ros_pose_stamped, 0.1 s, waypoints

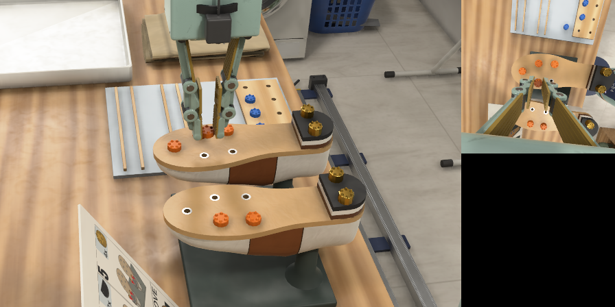R 654 -78 1087, -1 -2 -100, -100 1 1, 20. Base. Camera 818 810 1737, -17 -77 -62, -98 18 5
pose: {position: {x: 0.6539, y: -0.0780, z: 1.0874}, orientation: {x: 0.705, y: -0.709, z: 0.006, w: 0.010}}
gripper: {position: 0.0199}
base: {forward: 0.0000, left: 0.0000, turn_left: 0.000}

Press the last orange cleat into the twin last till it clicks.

pose: {position: {x: 0.6902, y: 0.0067, z: 1.0774}, orientation: {x: 0.708, y: -0.706, z: 0.000, w: -0.001}}
gripper: {position: 0.0098}
base: {forward: 0.0001, left: 0.0006, turn_left: 0.000}
